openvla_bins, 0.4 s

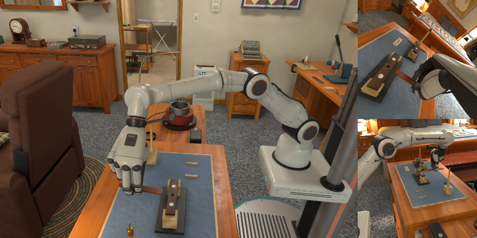R -135 218 806, -3 88 47, -16 45 -88, 13, tips 22 49 176, 33 84 178, 8 84 177, -14 61 80, -31 59 73. Camera 1508, 2 -88 -47

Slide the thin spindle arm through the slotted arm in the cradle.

132 141 126 128 116 121 0 128 128 128 128 128 128 128 128 128 128 128 128 128 128 128
